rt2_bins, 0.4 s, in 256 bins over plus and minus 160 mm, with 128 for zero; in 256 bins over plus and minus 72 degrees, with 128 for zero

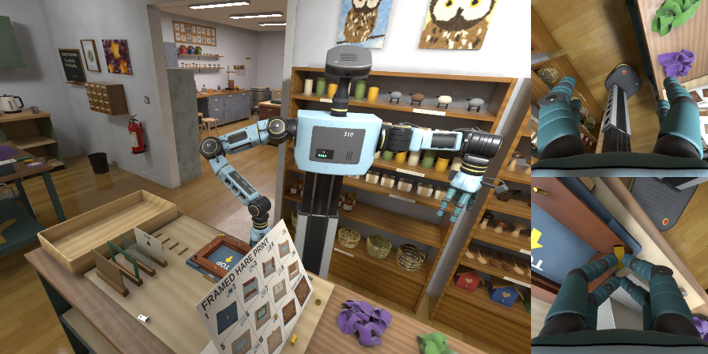R 275 -258 69, 1 6 -100, -33 94 6, 1, tips 18 -8 130, 19 9 131, -19 6 130, -19 -4 130. L 318 369 374, 0 0 -100, 67 -74 0, 112, tips 19 66 131, 19 -66 131, -19 -66 131, -19 66 131. Base. Camera 1070 -174 787, -90 -9 -42, -12 99 4

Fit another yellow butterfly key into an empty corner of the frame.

0 129 129 125 127 129 128 255 128 128 128 128 128 128 128 128 128 128 128 128 128 128 128 128 128 128 0 128 128 128 128 128 128 128 128 128 128 128 128 128 128 128
